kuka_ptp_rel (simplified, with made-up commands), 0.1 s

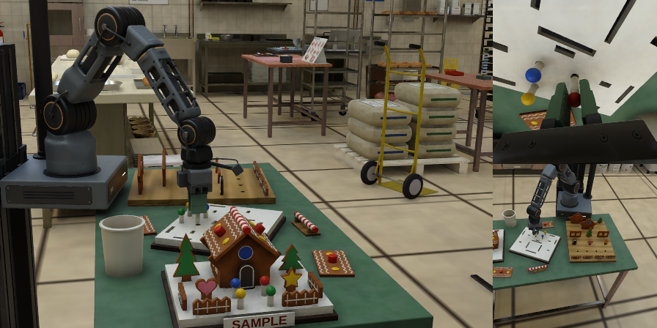R joints 33 34 108 0 38 -50, 433 -238 74, 1 -1 -100, 30 -95 1, 17. Torso joints 539. Base. Camera 551 -1713 559, 0 97 -25, 100 0 1

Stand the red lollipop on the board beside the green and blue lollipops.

PTP_REL {A1 0.00, A2 0.42, A3 0.06, A4 0.00, A5 -0.47, A6 0.00}
GRIP(12.0)
